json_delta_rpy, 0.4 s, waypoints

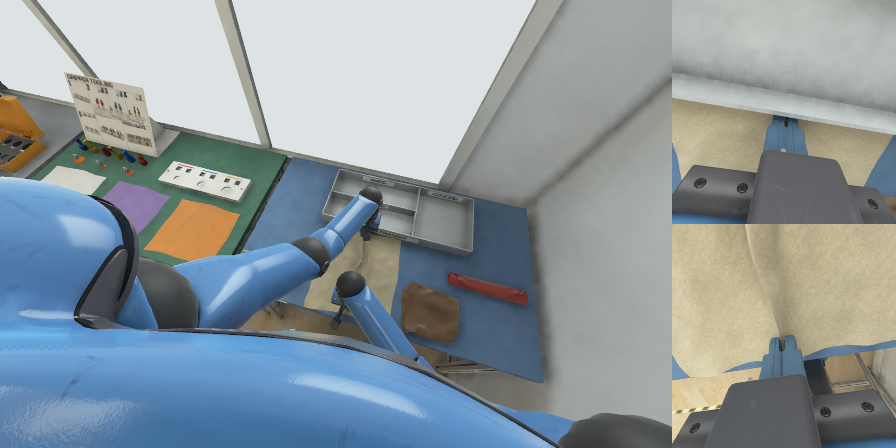R 295 43 32, 0 0 -100, 0 -100 0, 4. L 582 54 32, 1 -1 -100, 1 -100 1, 3. Base. Camera 95 20 897, 49 15 -86, 29 -96 0

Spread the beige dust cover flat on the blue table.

{"right": {"position": {"x": -0.9, "y": 0.6, "z": 33.5}, "rotation": {"roll": -0.1, "pitch": -1.1, "yaw": 0.0}, "grip": 0.00}, "left": {"position": {"x": -1.9, "y": -0.4, "z": 32.9}, "rotation": {"roll": 0.2, "pitch": -0.9, "yaw": 0.0}, "grip": 0.00}}
